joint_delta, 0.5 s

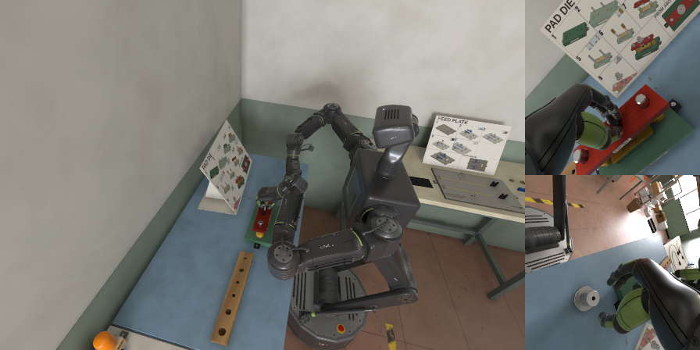R joints 106 67 -111 127 116 -55 -73, 340 -174 940, 26 4 -96, -45 89 -9, 46, tips 15 16 124, 24 77 125, 7 78 125, -10 40 66, -22 39 59. L joints 82 27 -82 124 46 -92 80, 428 14 964, 6 -1 -100, -97 22 -6, 9, tips 15 -33 124, 24 -57 126, 6 -57 125, -10 -43 56, -22 -42 51. Torso joints 395. Base. Camera 363 718 1758, 10 -75 -66, -98 -18 6

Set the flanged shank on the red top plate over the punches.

R437416494379598431472500t500500500i500500500m500500500r500500499l500500499 L551579536554524517450516t500506500i500490500m500490500r500502508l501502505 B500500500
